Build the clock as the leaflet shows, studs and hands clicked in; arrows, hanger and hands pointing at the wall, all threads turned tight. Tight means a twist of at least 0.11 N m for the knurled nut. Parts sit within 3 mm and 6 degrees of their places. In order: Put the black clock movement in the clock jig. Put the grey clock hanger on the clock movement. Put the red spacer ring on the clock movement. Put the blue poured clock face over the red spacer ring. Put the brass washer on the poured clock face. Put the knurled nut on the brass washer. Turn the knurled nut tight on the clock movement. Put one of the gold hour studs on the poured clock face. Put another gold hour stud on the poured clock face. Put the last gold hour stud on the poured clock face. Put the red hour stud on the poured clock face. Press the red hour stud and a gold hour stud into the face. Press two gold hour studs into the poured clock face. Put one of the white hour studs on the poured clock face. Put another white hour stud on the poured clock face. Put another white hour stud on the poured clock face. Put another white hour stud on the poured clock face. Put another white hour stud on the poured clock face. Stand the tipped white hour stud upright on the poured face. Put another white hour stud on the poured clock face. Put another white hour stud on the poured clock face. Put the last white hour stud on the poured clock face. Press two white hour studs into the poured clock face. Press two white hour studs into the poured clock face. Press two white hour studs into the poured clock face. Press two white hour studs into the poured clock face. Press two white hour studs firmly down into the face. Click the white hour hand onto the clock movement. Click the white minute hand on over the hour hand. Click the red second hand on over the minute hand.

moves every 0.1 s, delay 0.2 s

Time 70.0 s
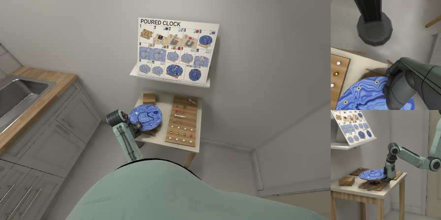C553 R462683354543558569470581450000t528553597i529550641m507553639r486556638e484659266 E483553

hold
R500504499500500501500
R500508499499500503500
R501511498499500503500
R501512498499500503500
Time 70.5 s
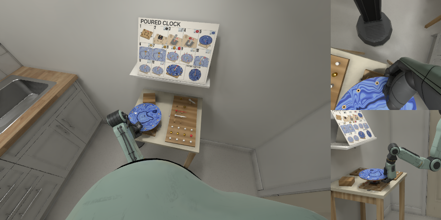C553 R462685354542559569469581450000t528554597i528549639m507552637r486554636e485659266 E483553

R500514499
R500514499
R499510499
R499506499
R500504500
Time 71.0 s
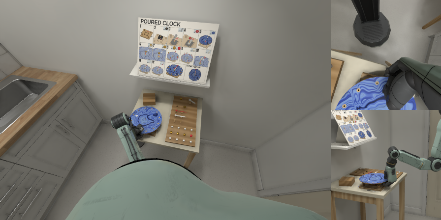C553 R462692353540562567466578448000t528554597i528549639m507552637r486554636e487660264 E483553

R501504501
hold
R500500500
hold
hold
